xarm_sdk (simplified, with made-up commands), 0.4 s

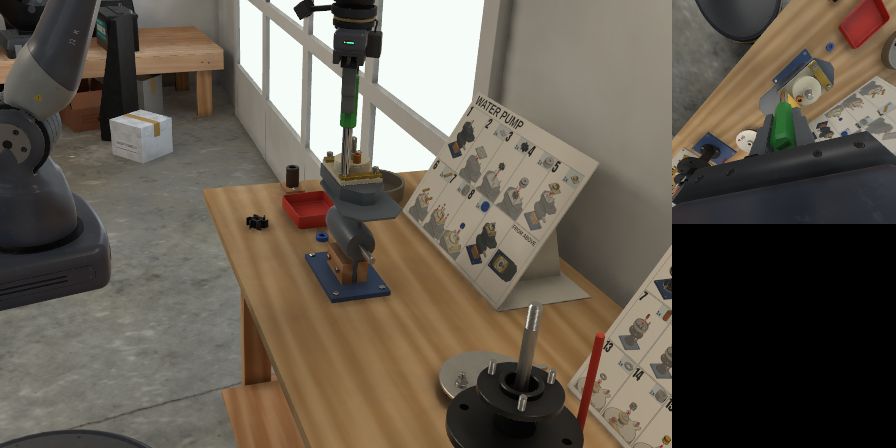R 531 -205 346, -1 0 -100, 61 79 0, 25. Base. Camera -101 -1210 700, 47 77 -43, 86 -51 4
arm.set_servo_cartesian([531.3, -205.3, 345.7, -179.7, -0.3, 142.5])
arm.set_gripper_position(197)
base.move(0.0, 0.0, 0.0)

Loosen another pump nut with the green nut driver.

arm.set_servo_cartesian([530.2, -202.7, 358.3, -179.7, -0.4, 122.9])
arm.set_gripper_position(0)
base.move(0.1, -0.2, 0.0)
